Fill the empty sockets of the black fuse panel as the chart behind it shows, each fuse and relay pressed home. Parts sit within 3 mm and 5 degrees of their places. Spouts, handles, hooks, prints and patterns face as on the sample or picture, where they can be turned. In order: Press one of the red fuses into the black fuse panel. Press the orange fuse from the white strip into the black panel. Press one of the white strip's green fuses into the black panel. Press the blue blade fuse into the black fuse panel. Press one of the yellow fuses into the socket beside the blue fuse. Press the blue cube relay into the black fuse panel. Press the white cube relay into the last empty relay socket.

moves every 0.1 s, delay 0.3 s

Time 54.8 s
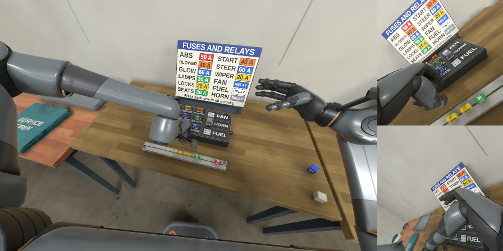C549 R554556332402510515516504599096t517487622i529606623m506607625r482607621e602603228 L495617335503600506470507405027t517475623i525432624m506431625r487459566e410524307

hold
hold
hold
L504511499500499500500t500495500i500504500m500506500
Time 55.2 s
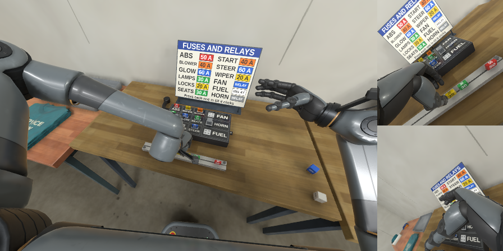C549 R554557332402510515516504599096t517487622i529606623m506607625r482607621e602603227 L495623327502600505470506405027t517475623i525432624m506431625r487459566e413527309

L507521498500498500500
L506521498i500505500m500506500
L503514500t500496500i500505500m500506500
L501507499t500496500i500505500m500506500
